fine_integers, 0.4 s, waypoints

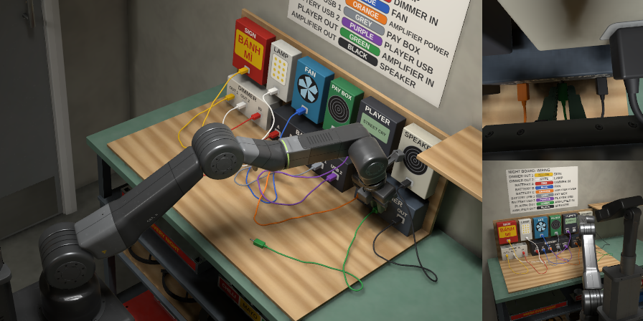R 809 -304 70, 42 1 -91, 2 -100 -1, 15. Base. Camera -456 -1138 1357, 53 58 -63, 77 -63 7
80870,-30365,7024,-30590,-234,-6690,1483,0,0,0

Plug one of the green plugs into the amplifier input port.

82115,-30313,7066,-30587,-235,-6850,0,-26,3,-3
